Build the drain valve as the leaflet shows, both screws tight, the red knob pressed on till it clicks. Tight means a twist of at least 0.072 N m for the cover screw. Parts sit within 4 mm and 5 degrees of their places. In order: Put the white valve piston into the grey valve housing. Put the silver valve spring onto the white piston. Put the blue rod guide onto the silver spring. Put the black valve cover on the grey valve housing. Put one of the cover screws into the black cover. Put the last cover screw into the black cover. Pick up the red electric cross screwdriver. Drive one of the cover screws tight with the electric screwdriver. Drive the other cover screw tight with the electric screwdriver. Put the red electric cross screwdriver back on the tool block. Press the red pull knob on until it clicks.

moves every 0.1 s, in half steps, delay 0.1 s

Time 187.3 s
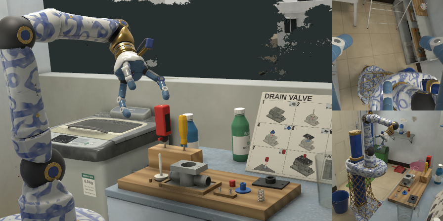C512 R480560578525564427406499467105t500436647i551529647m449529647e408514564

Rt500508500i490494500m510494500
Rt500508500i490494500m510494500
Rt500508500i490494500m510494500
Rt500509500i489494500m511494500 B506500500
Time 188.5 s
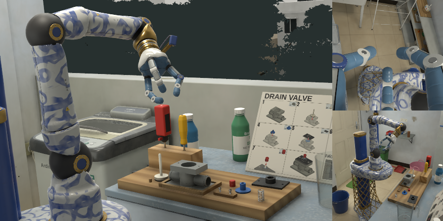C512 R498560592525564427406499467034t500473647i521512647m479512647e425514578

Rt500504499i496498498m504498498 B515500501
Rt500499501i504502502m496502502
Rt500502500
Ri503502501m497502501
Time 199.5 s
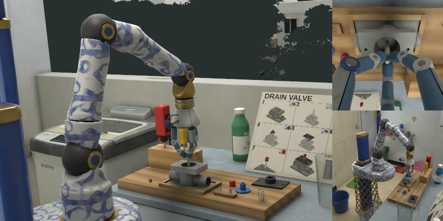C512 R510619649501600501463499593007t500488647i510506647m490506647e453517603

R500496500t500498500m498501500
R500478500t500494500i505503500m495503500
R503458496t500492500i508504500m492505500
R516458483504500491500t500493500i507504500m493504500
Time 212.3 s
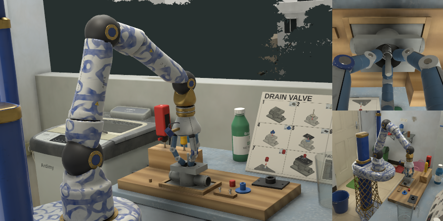C512 R510625648501600501463499593020t500482646i516509647m485509647e455518606

R505436497502500498500m497502500
R514428493506500493500t500499500
R532456482510500484500t500499500
R553492472513500476500
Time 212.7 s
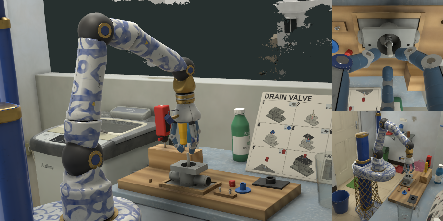C512 R512613648503600503463498593027t500479647i519511647m481511647e451516600

R567520465514500472500
R571534462514502474500
R578542461508502483500
R582544460501500496500
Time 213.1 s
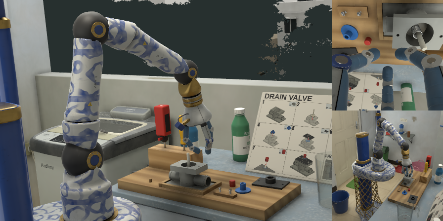C512 R525615641521597513463496593028t500478647i519511647m481511647e450516597

R583542464494500511500
R576536467487500522500e589538553
R567534471484500525500
R554532477487500522500
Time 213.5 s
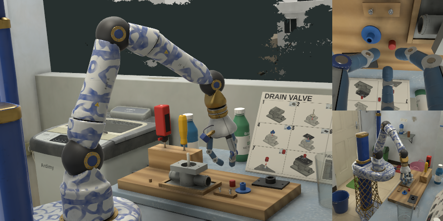C512 R542624632514599509463497593028t500478647i519511647m481511647e466521605

R536530483491500514500
R520528492494500509500
R509518498
hold
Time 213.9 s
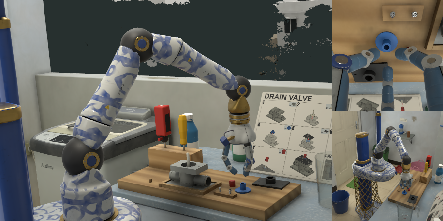C512 R550630629501600501463500593028t500478647i519511647m481511647e479529611

hold
hold
R498512500
R496526497
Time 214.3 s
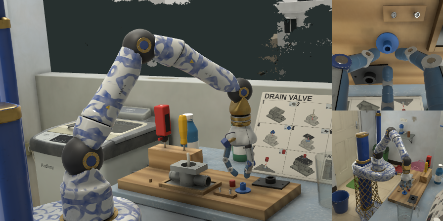C512 R550631628501600501464500593028t500478647i519511647m481511647e479530611

R499534496
R498534498
R498528500
R500520500
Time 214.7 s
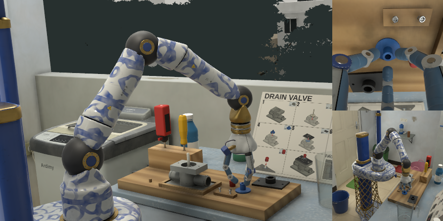C512 R550638628501600501464500593028t500478647i519511647m481511647e482531612

R500512500
hold
hold
hold
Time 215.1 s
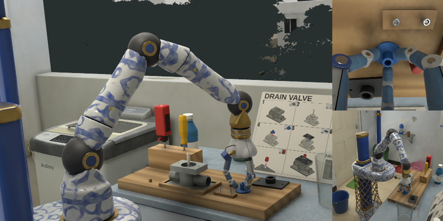C512 R550641628501600501464500593028t500478647i519511647m481511647e483532613

Rt500503500i497499500m503498500
Rt500505500i496498500m505497500
Rt500505500i496497500
Rt500505500i495497500m505497500
Rt500505500i495497500m505497500
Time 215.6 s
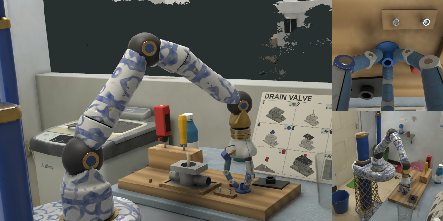C512 R550641628501600501464500593019t500483647i515509647m485509647e483532613

Rt500505500i495497500m505497500
Rt500502499i497498498m503498498
Rt500504497i493496495m507496495
Rt500508495i489494493m511494493
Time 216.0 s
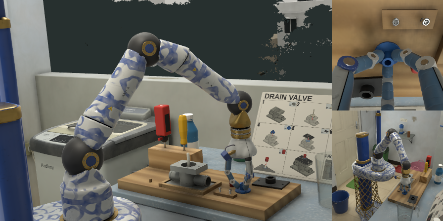C512 R550641628501600501464500593014t500485647i513508647m487507647e483532613

Ri489494494
R500496500m511494494
R496478501
R489458504
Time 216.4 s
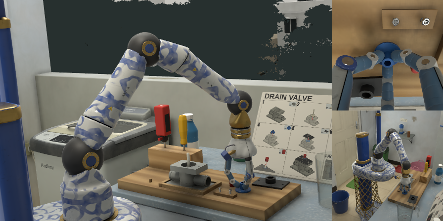C512 R550640628501600501464500593013t500486646i513507646m488507646e483532613

R471442512
R454434523
R439434530
R427438536
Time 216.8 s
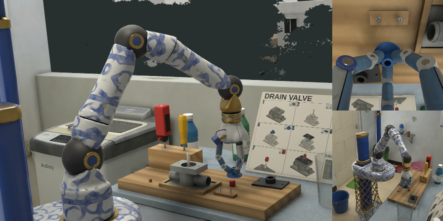C512 R542627632502600501464500593013t500486646i513507646m488507646e474526610

R422444539
R420450540
R422452541
R425456537
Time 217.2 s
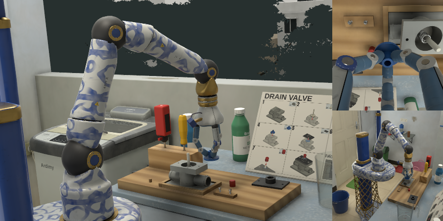C512 R526616640502600501464500593013t500486646i513507646m488507646e460519606

R434462531
R445468527
R461488520
R475504513
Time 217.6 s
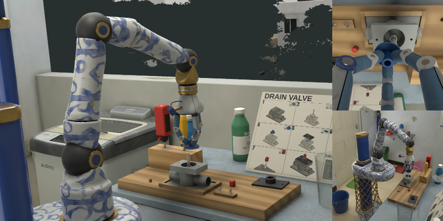C512 R513608647502600501464500593013t500486646i513507646m488507646e451516601

R486508507500500502500
hold
hold
hold
R500510500
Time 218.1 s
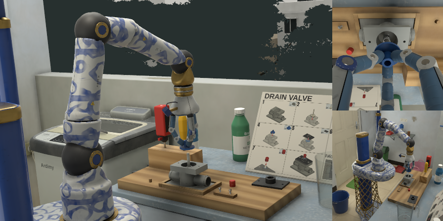C512 R510609648501600501464499593013t500486646i513507646m488507646e450516600

R500520500
R500522500
R502520500500500498500
R500522500
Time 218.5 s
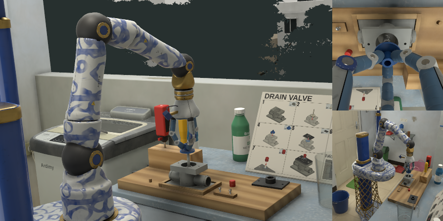C512 R510613648501600501464499593013t500486646i513507646m488507646e451516601

R500526500
R500526500
R500526500
R500526498
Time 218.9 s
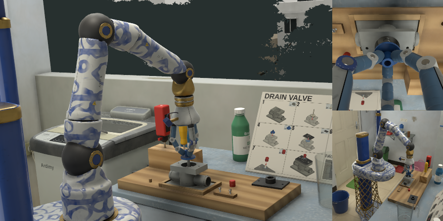C512 R510618648502600501464500593013t500486646i513507646m488507646e452517603

R500524498
R500520500
R500516500t500508496i490493494
R500508500
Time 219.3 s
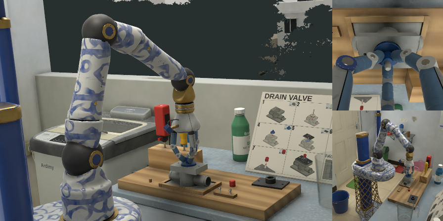C512 R510623648502600501464500593013t500486646i513507646m488507646e454518605

R500502500
hold
hold
Rt500504498i495497497m505497497
R500498500t500501500i499500500m501500500
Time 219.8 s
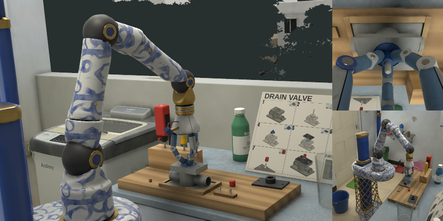C512 R510624648502600501464500593013t500486646i513507646m488507646e454518605

Rt500499500i501500500m499500500
Rt500498500i501501500m499501500
Rt500498500i502501500m498501500
R500496500t500497500i502501500m498501500
R500478500t500492500i507504500m492505500
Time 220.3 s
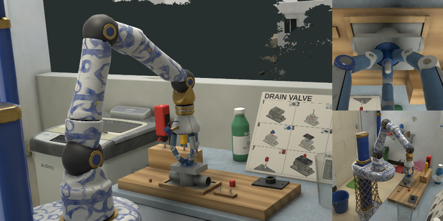C512 R510624648502600501464500593018t500483646i515508646m486508647e454518605

R502456500t500490500i509505500m491505500
R509438498501500496500
R522436494504500491500
R545464491510500480500m498501500
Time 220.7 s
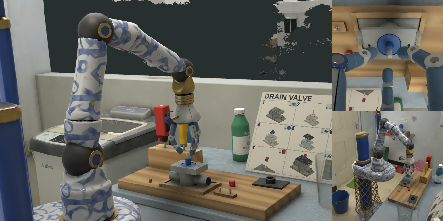C512 R512614648504600502464500593037t500473646i523513646m477513647e452517602

R566496489516500473500
R574516487517500469500
R578518488517502467500
R584518487517502469500
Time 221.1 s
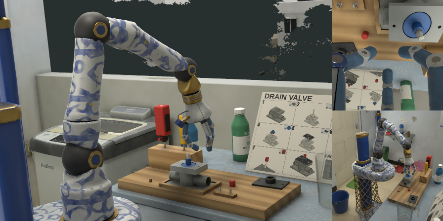C512 R526613646523596513463497593039t500473646i524513647m476514647e450516598

R595520485514500474500
R603520485506500491500
R603518485496500507500
R598518490490500518500e591544552
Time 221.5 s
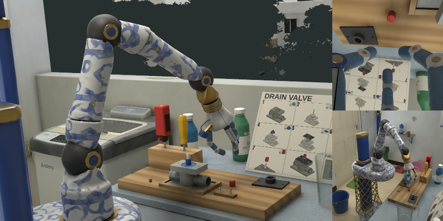C512 R547617643533592518463495593039t500473646i524513647m476514647e458518602

R590516490486500526500e597556553
R581520493484500529500
R577530492484500529500
R563542493487500524500
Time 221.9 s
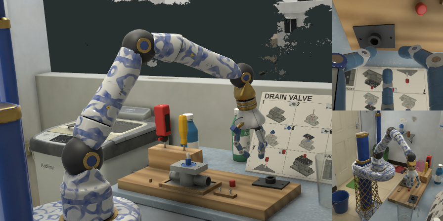C512 R565621640514599508464498593039t500473646i524513647m476514647e479530613

R548548494490500518500
R529544496496500511500
R513536499499500504500
R504520499500500500500
